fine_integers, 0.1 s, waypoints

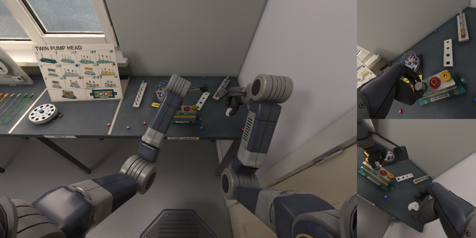R 499 -206 193, 0 0 -100, 100 1 0, 18, tips 15 30 124, 24 61 126, 6 63 125, -10 43 56, -22 41 51. L 602 5 109, -1 1 -100, -99 -15 1, 15, tips 18 -31 124, 24 -63 125, 5 -58 124, -10 -42 57, -22 -42 51. Base. Head 0 52. Camera 109 0 636, 61 0 -79, 0 -100 0
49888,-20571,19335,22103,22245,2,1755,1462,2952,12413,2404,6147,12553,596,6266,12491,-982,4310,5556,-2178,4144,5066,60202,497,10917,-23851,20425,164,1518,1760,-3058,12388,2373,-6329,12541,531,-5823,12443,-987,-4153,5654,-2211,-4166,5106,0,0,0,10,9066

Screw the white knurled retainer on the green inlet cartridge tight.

49887,-20581,19335,22097,22288,31,360,1563,4152,12111,2223,5372,12281,613,5818,12307,-1004,4255,5616,-2109,4060,5124,60255,432,10946,-22307,22202,113,125,1790,-6224,11001,2126,-4452,11839,530,-4603,11858,-988,-4331,5567,-2170,-4144,5123,49,16,-1,107,9066
